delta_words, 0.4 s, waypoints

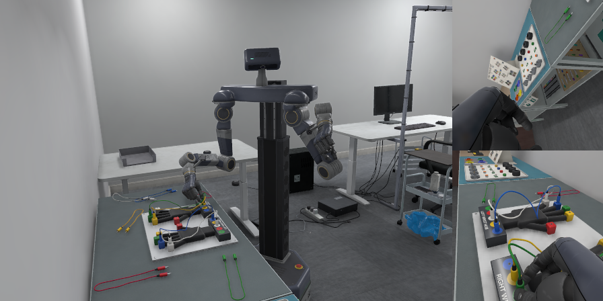R -145 624 1469, 50 84 -23, -35 -4 -93, 0, tips 18 37 124, 18 57 125, 7 45 63, -10 44 56, -22 42 51. L 411 376 1274, 42 77 -49, 76 0 65, 12, tips 15 -28 124, 15 -66 125, 7 -44 74, -10 -40 66, -22 -39 59. Base. Camera 1451, -1 25 97, 100 4 0

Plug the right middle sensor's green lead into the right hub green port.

R right 1 down 12 tipaway 0t502533483i505468481m500500500r500500500l500500500 L right 0 tipaway 0 open 1t500500500i500499500r500500500l500500500 B500500500
